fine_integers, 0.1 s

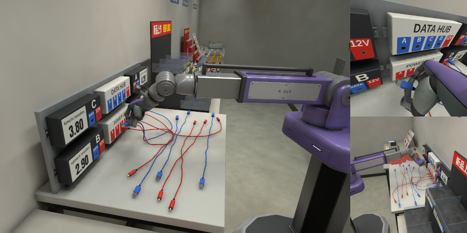R 791 -129 962, 40 22 -89, 37 -92 -7, 0, tips 18 35 104, 19 59 104, 7 33 70, -8 29 64, -17 31 57. Base. Camera 790 711 1354, -19 -90 -39, -98 20 2
79082,-12883,96164,-28653,-5339,-6630,0,1780,3486,10422,1869,5928,10391,698,3256,7022,-759,2895,6376,-1727,3104,5651,0,0,0

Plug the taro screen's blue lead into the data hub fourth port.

77381,-16307,97848,-29461,-2754,-6786,0,1866,4483,9889,2064,4932,9796,688,3283,7060,-789,2914,6308,-1637,3105,5742,-20,-2,0
